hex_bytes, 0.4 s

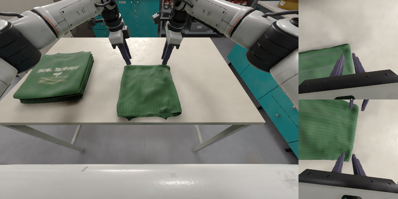R 81 352 508, -13 98 13, -3 -14 99, 30. L -111 351 507, 14 98 13, -3 -13 99, 33. Base. Head 0 55. Camera 1224, 0 82 57, 100 0 0

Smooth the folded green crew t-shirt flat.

82C5EB7428727FF812C357F35E774086880D7F0BED800800800800800
